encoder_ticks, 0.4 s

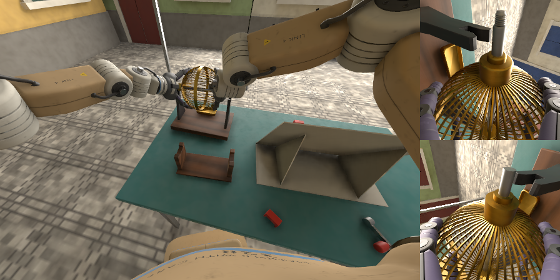R joints 119 5 -122 87 -54 -30 -1, 630 -117 190, 84 -1 -54, -53 12 -84, 126, tips 0 -74 146, 0 76 145. L joints 100 8 -111 57 -15 6 -57, 670 -18 178, 59 -65 -48, 54 -13 83, 126, tips 0 75 145, 0 -75 146. Torso joints 405. Base. Camera 110 -12 491, 64 -10 -76, -16 -99 0
3403,2102,656,3039,1431,1707,2040,126,0,-74,146,0,76,145,3180,2144,789,2698,1882,2118,1397,126,0,75,145,0,-75,146,405,0,0,2048

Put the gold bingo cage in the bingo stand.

3381,2088,649,3020,1437,1698,2039,119,0,-68,148,0,64,150,3156,2131,788,2681,1900,2120,1389,118,0,69,148,0,-63,150,405,0,0,2048
